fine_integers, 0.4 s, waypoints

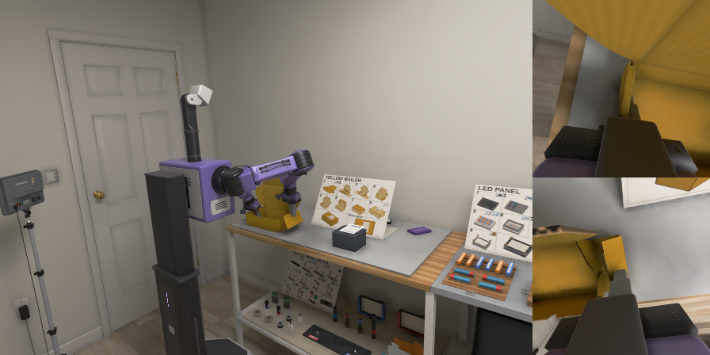R 519 -185 105, 14 0 -99, 3 -100 0, 0. L 535 105 31, 48 1 -87, 2 -100 0, 13. Base. Camera -809 -1256 655, 71 67 -20, 68 -73 -6
51937,-18510,10472,31320,412,2186,0,53488,10538,3133,-30351,-306,-7837,1312,0,0,0

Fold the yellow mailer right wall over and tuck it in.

52291,-12077,11727,31267,357,3417,1203,53670,10507,2810,-30336,-293,-8043,418,2,0,-10
